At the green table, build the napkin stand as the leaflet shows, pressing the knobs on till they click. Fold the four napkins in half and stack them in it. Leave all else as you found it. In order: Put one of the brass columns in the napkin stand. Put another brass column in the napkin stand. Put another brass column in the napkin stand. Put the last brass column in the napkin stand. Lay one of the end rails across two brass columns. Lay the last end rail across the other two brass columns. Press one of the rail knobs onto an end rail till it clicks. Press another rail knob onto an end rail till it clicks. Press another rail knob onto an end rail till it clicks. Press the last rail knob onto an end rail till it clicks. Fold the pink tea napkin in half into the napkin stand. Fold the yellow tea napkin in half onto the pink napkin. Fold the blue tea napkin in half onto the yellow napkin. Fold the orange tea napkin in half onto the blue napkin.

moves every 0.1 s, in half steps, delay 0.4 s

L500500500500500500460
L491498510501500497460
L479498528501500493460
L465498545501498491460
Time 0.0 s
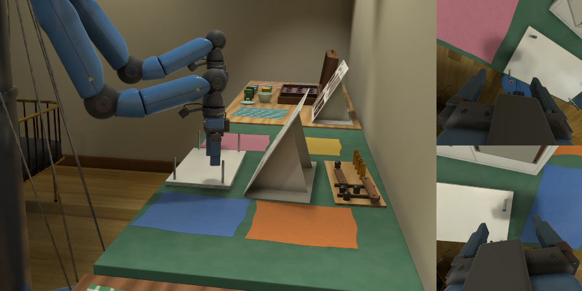C515 R502607629500600500513500401094e426559606 L502584731500600500513500401094e428551715

R498498501 L454496561502498488500
L446496568503498486500
L442498568502498484500
L438496565502498484500
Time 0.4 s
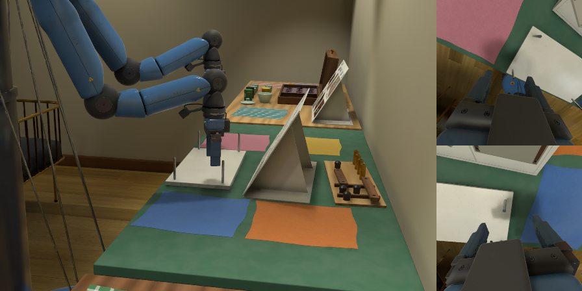C515 R502607629500600500513500401094e426559606 L498584737504600501513500401056e424553716

L437496561503498486500
L433496557505496485500
L430496551504496483500
L426496546503498486500
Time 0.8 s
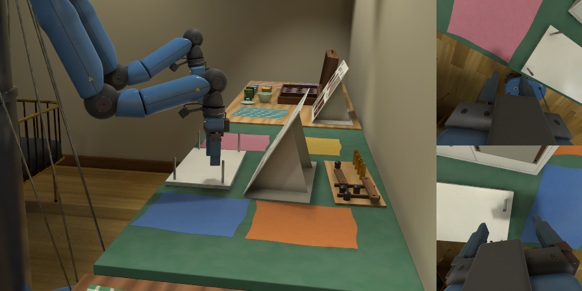C515 R502607629500600500513500401094e426559606 L486583752516599502515500401044e411559719

L422496542502498488500
L420496536502496490500
L418496532501496493500
L417498529502496495500
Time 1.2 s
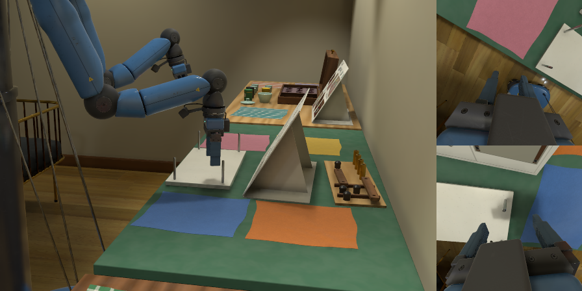C515 R502607629500600500513500401094e426559606 L470582764528596505517500401044e398563718

L417498529503496497500
L415496529501496497500
L414496528500496496500
L415498525502496495500
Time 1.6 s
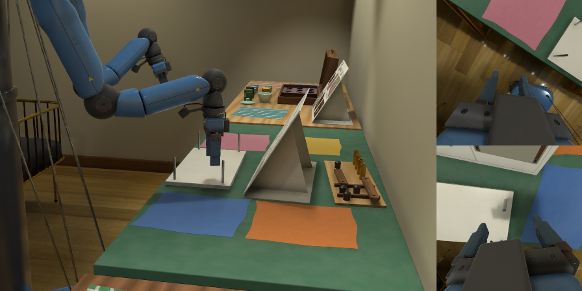C515 R502607629500600500513500401094e426559606 L452582771534594507520500402044e387565713

L414498523502496495500
L418498522
L425496518501498497500
L441498514501498497500
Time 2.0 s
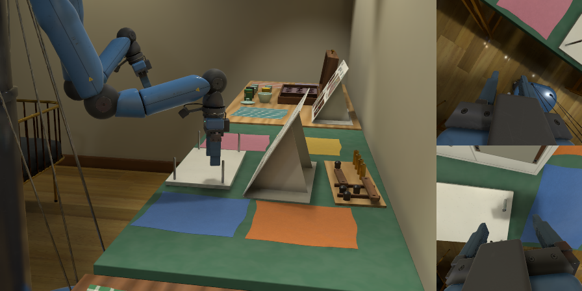C515 R502607629500600500513500401094e426559606 L433581778538592509522500403044e382566709

L456500508501498497500
L472500505
hold
hold
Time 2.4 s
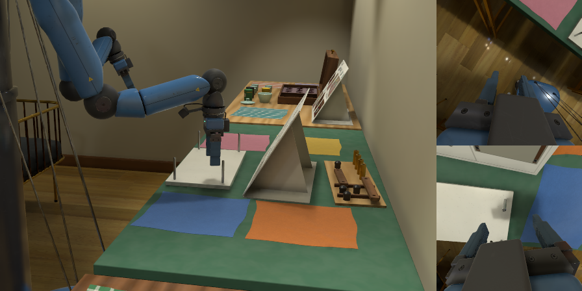C515 R502607629500600500513500401094e426559606 L416580782541591510524500403044e380566707

hold
hold
R500498500 L500498500
R500488500e500488500 L500488500e500488500
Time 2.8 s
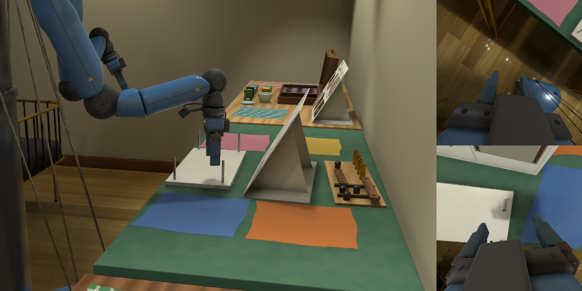C515 R502607629500600500513500401094e426559606 L413580782541591511524500403044e380566707

R500470500e500472500 L500472500e500470500
R500460500e500460500 L500460500e500460500
R499460498e500458500 L497460499e500458500
R499470498e500468500 L497468499e499466498
R498486501e500484500 Le500484500
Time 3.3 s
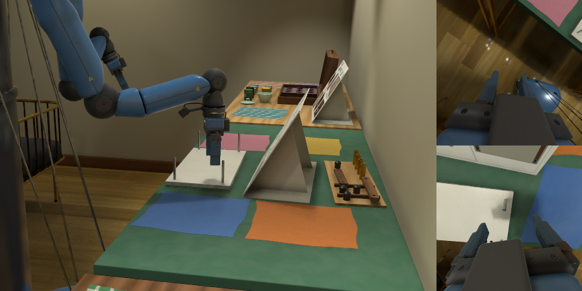C515 R502605629500600500513500401094e426556606 L413578782541591511525500403044e380563707

hold
hold
R502498499
L500498500
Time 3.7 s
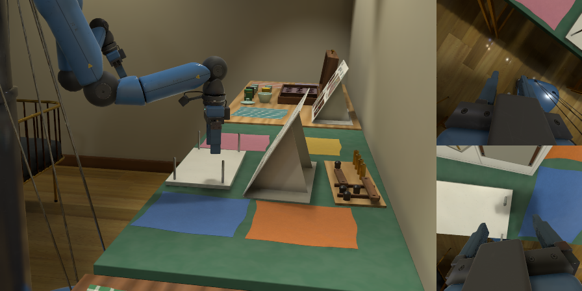C515 R502597629500600500513500401094e426549606 L413570782541591511524500403044e380556707

hold
B501504495
B503510485
B506518473
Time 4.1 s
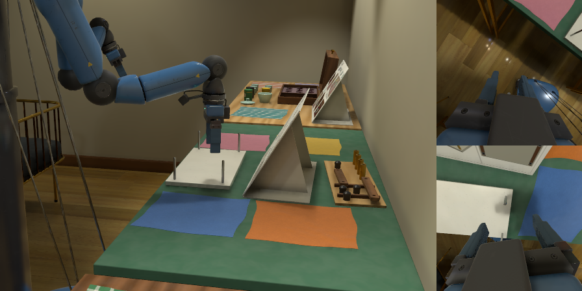C515 R502597629500600500513500401094e426550606 L413571782541591511525500403044e380556707

B509526462
B512533452
B514539444
B516543437
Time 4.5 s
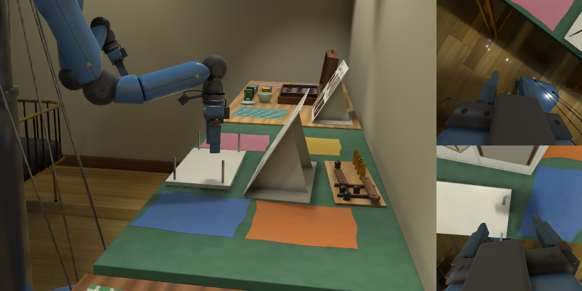C515 R502597627500600500510500400094e425550608 L417570783542590510521500402044e383556710

B518546431
B519548426
B520550424
B520550424
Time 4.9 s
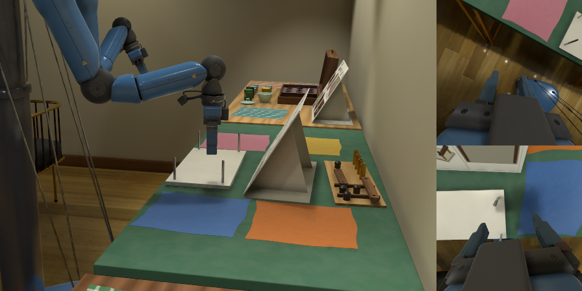C515 R501597623500600500494500400094e422550616 L442571790542591503506500400044e398556724

B519549426
B518547429
B517544434
B515540440
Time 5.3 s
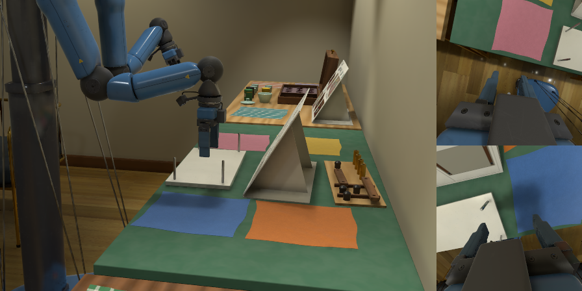C515 R498597615500600500471500404094e420550627 L479571792542591493483500401044e422556737

B512534449
B510528458
B508521468
B505514479
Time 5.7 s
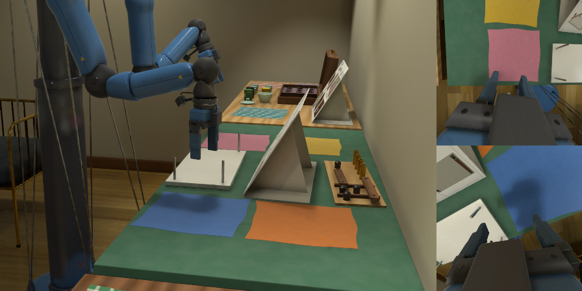C515 R495597609500600500452500413094e420550637 L514571786539591484462500407044e445556744

B501506491
B499503495
B496506490
B494513480
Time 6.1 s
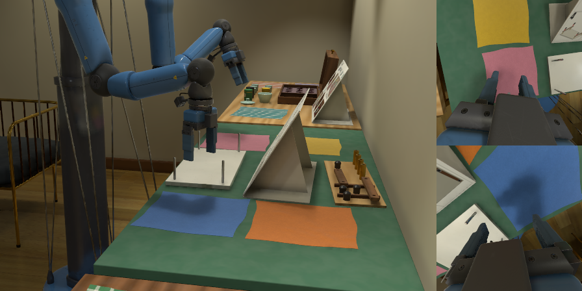C515 R493597606500600500441500419094e422550641 L533571779537591479451500413044e457556746

B491519471
B489524463
B487529456
B485533449
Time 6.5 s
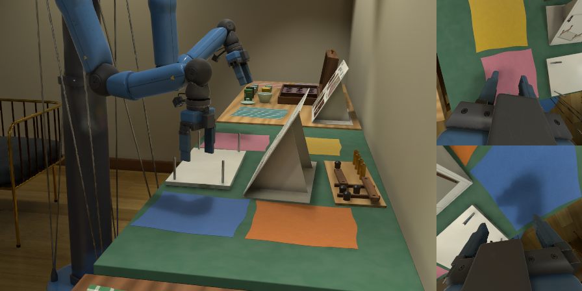C515 R490597605500600500439500421094e420550644 L535570776537591479449500414044e459556747

B484537444
B483539439
B483541435
B482543433
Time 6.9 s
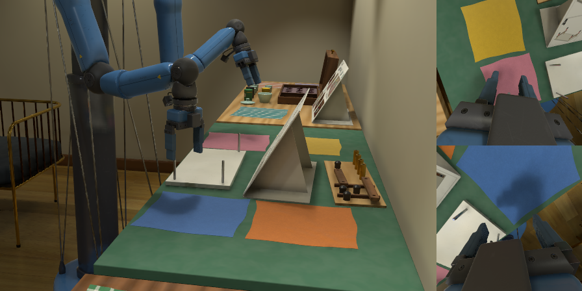C515 R479597609500600500430500429094e413550656 L545571773534591474439500421044e466556753

B482544433
B482543433
B482542434
B482540437
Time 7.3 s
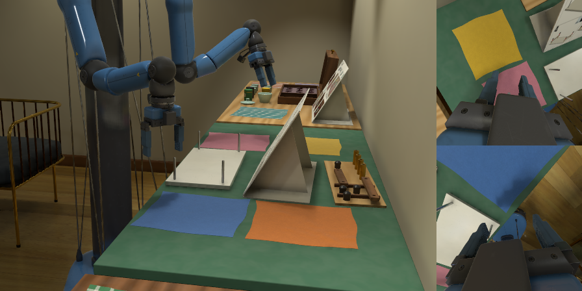C515 R462597615500600500417500444094e408550675 L559570764528591468425500434044e479556760

B483538441
B485535445
B486531451
B488526458
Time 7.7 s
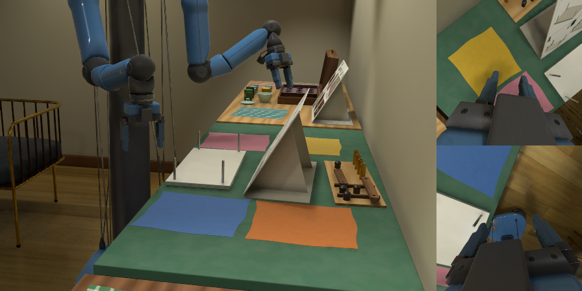C515 R447597626500600500408500462094e406550696 L572571752521591463413500451044e492556764

B490521466
B493516475
B495511483
B497505492
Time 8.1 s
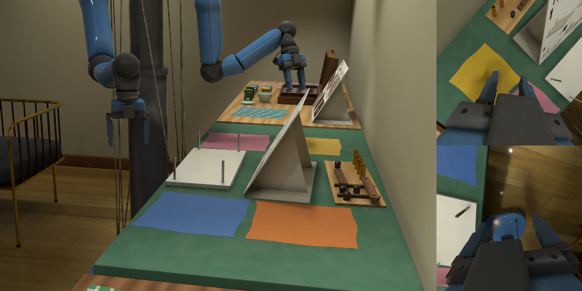C515 R437597637500600500403500478094e407550711 L581571740514591460406500466044e503556765

hold
hold
hold
hold
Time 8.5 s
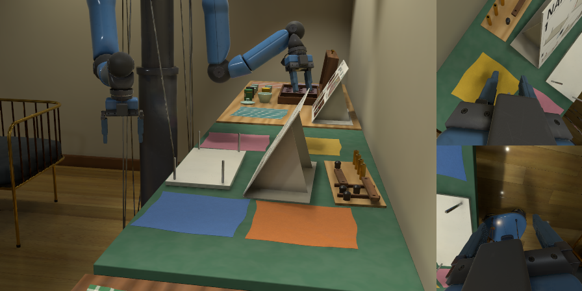C515 R433597641500600500401500485094e408550717 L584571735512591459404500473044e507556765

hold
hold
R500506500e500506500 L500506500e500506500
R500518500e500520500 L500518500e500520500
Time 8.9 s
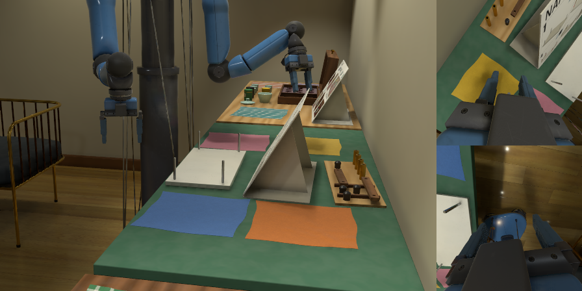C515 R432597641500600500401500484094e408550716 L583570735512591459404500473044e507556765

R498528501e500530500 L498528501e500530500
R500526500e500528500 L500526500e500528500
R500514500e500516500 L500514500e502516499
hold
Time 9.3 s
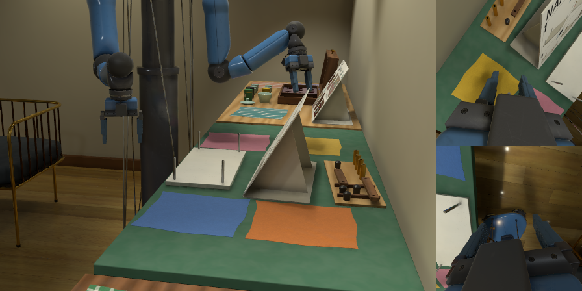C515 R433598641500600500401500484094e408551717 L583572735512591459404500473044e507558765

hold
hold
hold
L513504490500494500500
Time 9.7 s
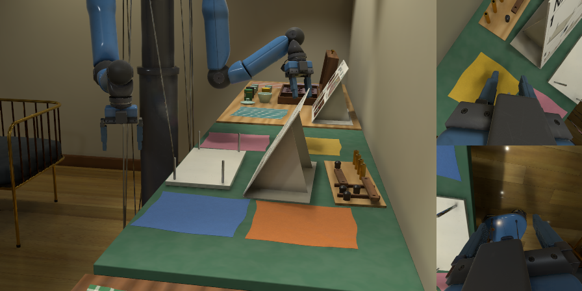C515 R433603641500600500401500484094e408556717 L583576735512591459404500473044e507562765

L529510481500486500500
L546518474500480500500
L557522470500476500500
L560520466500474500500
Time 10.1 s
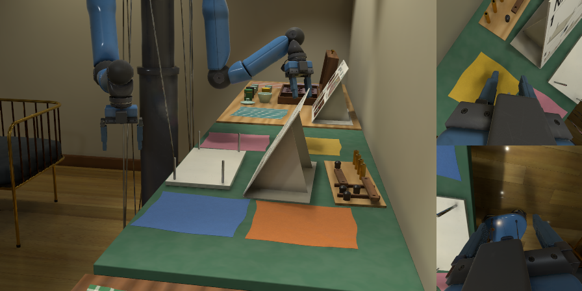C515 R433603641500600500401500484094e408555717 L583576735512591459404500473044e507562766

L558520467500474500500
L553520471500476500500
L547516473499478498500
L537512480499482498500
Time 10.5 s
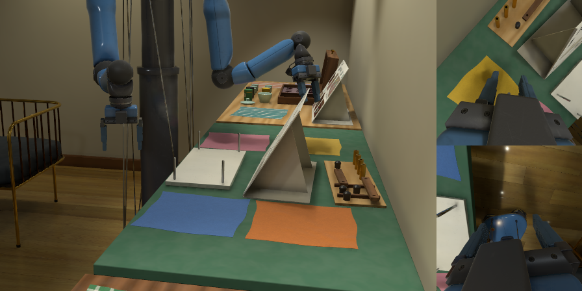C515 R433603641500600500401500484094e408555717 L594581728518591462410500457044e514561764

L524510485500488500500
L514504492500494500500
hold
hold
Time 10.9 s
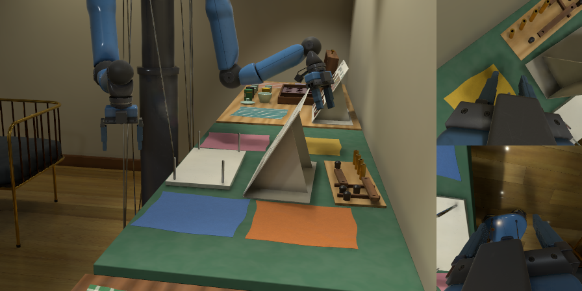C515 R433603641500600500401500484094e408555717 L605585722524591465419500442044e520561761

hold
hold
hold
L498500501
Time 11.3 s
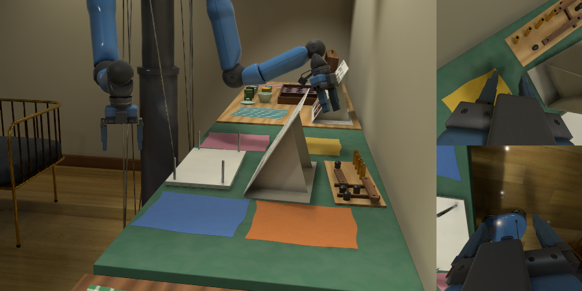C515 R433603641500600500401500484094e408555717 L608586720526591467421500439044e521560761

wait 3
L512508497503492503500
L527516493507484506500
L539524486509478511500
L545532479510474513500
L544534475513472514500
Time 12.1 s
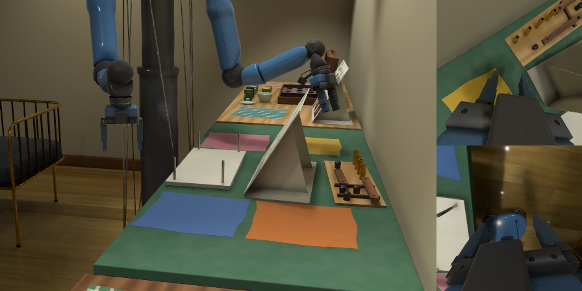C515 R432603641500600500401500484094e408555717 L609587720526591468422500437044e522560760

L539532473513472514500
L531530472513472514500
L524530468513472514500
L520530465510470513500
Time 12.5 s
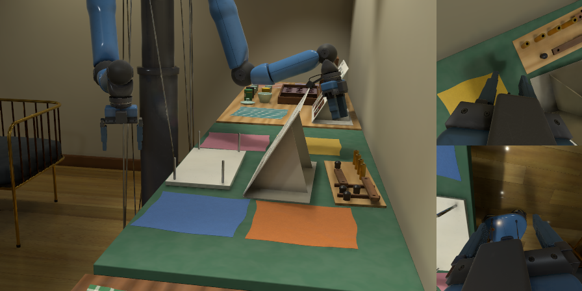C515 R433603641500600500401500484094e408555717 L618593716521596480436498423044e533557755

L516530461505470513500
L509530455505470511500
L506528452505468511500
L502524449503470512500
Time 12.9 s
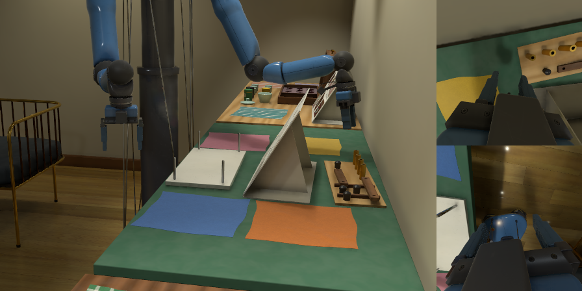C515 R433603641500600500401500484094e408555717 L624601709513599493455500411044e544550747

L499522452502476510500
L497516462501482508500
L497510473500486506500
L498504486
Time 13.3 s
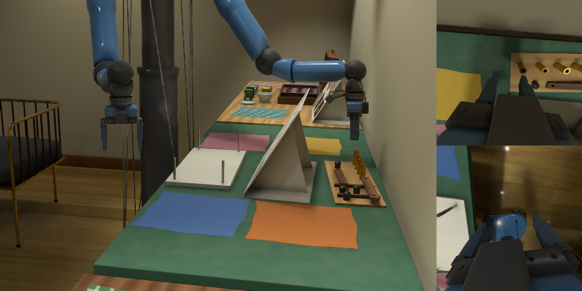C515 R433603641500600500401500484094e408555717 L626607698505600499477500403044e553542738

L498500496500498500500
hold
hold
L501508502
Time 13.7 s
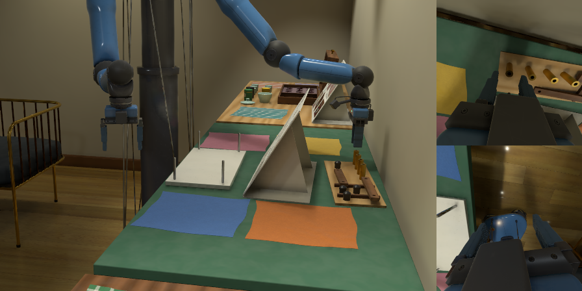C515 R433603641500600500401500484094e408555717 L625610692500600500488500401044e558536733

L503518503
L503524503
L503528501
L501532502498500501500
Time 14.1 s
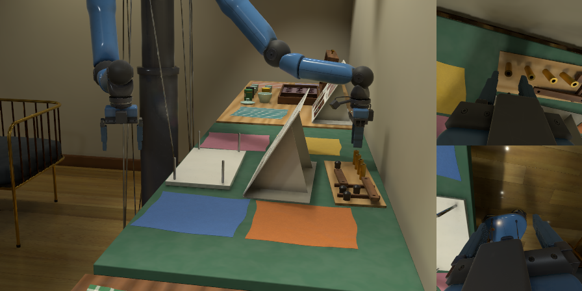C515 R433603641500600500401500484094e408555717 L625611692500600500488500401044e558536733

L499530503
L500522500500500500500
L500514500
L500506500
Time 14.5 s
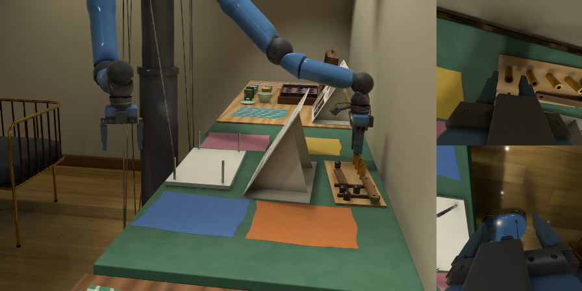C515 R433603641500600500401500484094e408555717 L625617692500600500488500401044e560533732

hold
hold
L500500500500500500460
L500500500500500500460
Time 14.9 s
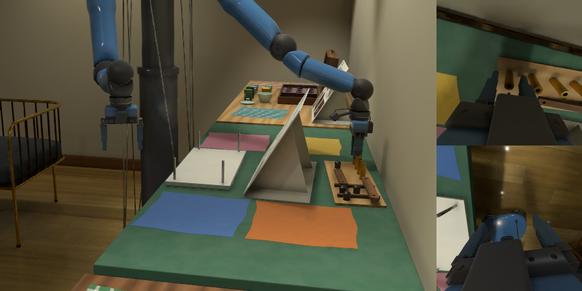C515 R433603641500600500401500484094e408555717 L626621692500600500488500401044e563531730

L500498500500500500460
L498498501500500500463
hold
L500500500
hold
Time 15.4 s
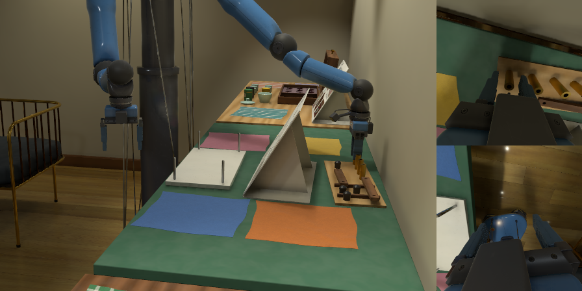C515 R433603641500600500401500484094e408555717 L626621692500600500488500401030e563530730

hold
hold
hold
hold
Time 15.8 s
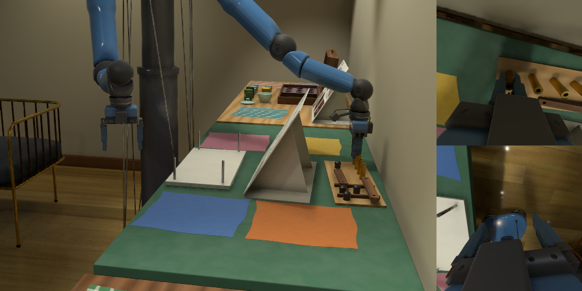C515 R433603641500600500401500484094e408555717 L625621692500600500488500401017e563530730

L500478500
L496458506500504500500
L483462531497512503500
L467472560493520509500
L453476574493524509500
L445478575493526505500
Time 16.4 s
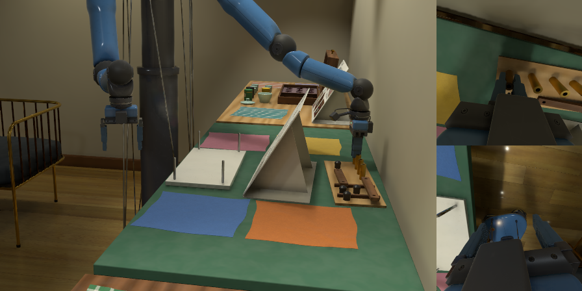C515 R433603641500600500401500484094e408555717 L626617692500600500487500401017e559535732

L436480570496526502500
L430480564498524501500
L426480557501524497500
L423480554501524497500
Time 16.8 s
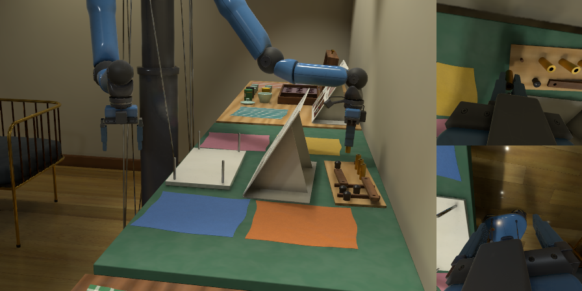C515 R433603641500600500401500484094e408555717 L618611705495600496473494404017e547548745

L421480549503522497500
L418480543504522494500
L414480534506522493500
L411482525506522493500
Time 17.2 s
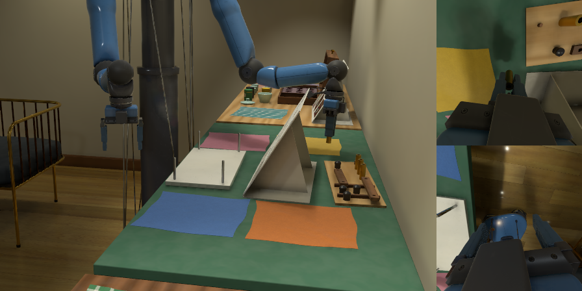C515 R433603641500600500401500484094e408555717 L602607719496600495455494411017e530557754

L410486508510522493500
L409490491512520493500
L414494476513520495500
L416498466511518495500
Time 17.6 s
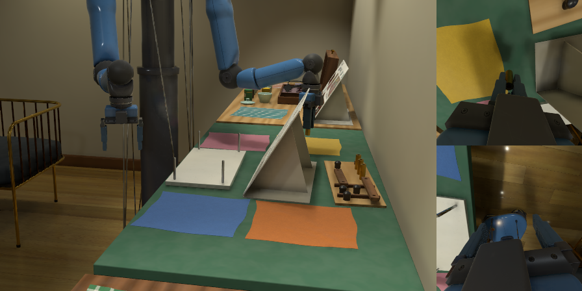C515 R433603641500600500401500484094e408555717 L584602727500600499441499420017e511562762

L418498459507518497500
L418498459504518498500
L413498463499518503500
L410496471493518505500
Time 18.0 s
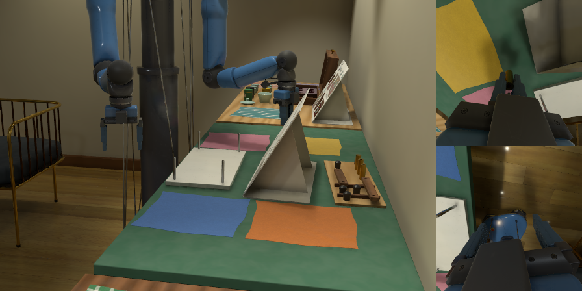C515 R432603641500600500401500484094e408555717 L564600724506600507429510430017e499562769

L413492485490516508500
L420488495490514513500
L436488499492512512500
L455490502493508509500
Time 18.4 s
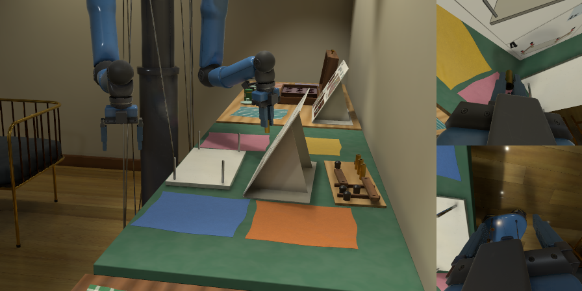C515 R433603641500600500401500484094e408555717 L545599716508599508420512441017e497561777

L477494501496504506500
L493498499
hold
hold
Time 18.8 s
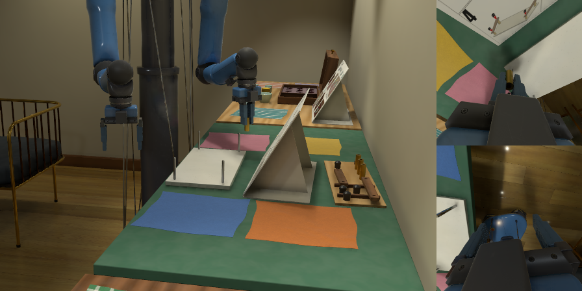C515 R432603642500600500401500484094e408555717 L529597715502600501414503449017e495560785

hold
hold
L498500505
L495500509
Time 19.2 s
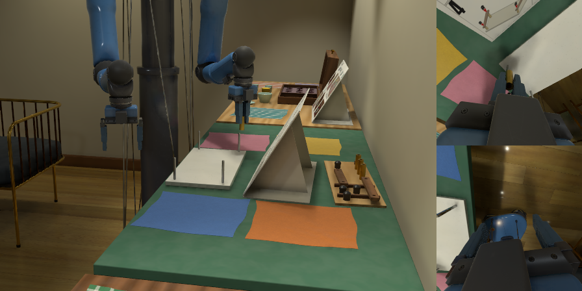C515 R433603641500600500401500484094e408555717 L527597715500600500413500450017e495560785

L495502513
L494504516
L494506516
L493510514
L496510510
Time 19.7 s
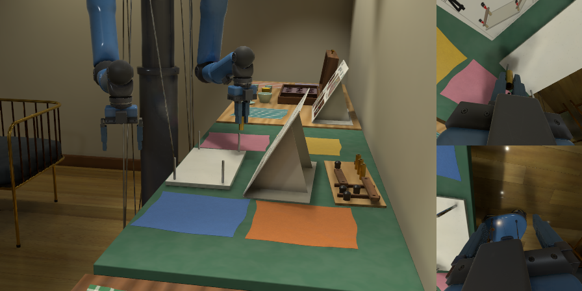C515 R433603641500600500401500484094e408555717 L526597717500600500413500450017e494559787

L500508504
hold
hold
hold
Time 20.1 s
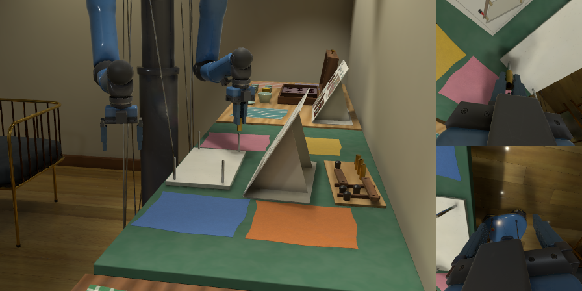C515 R433603641500600500401500484094e408555717 L525599720500600500413500450017e492558790

L498502501
L498506501
L500510500498498501500
L500510500
L500510500
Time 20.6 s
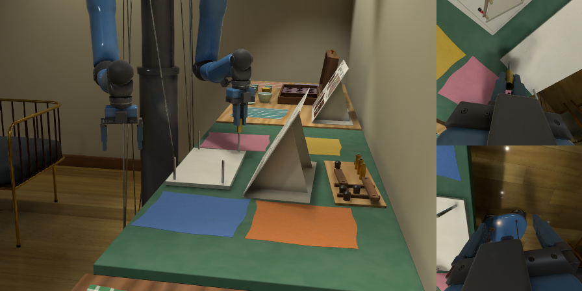C515 R433603641500600500401500484094e408555717 L525600720500600500413500450017e492558791

L500510500
L500510500
L500510500
L500510500
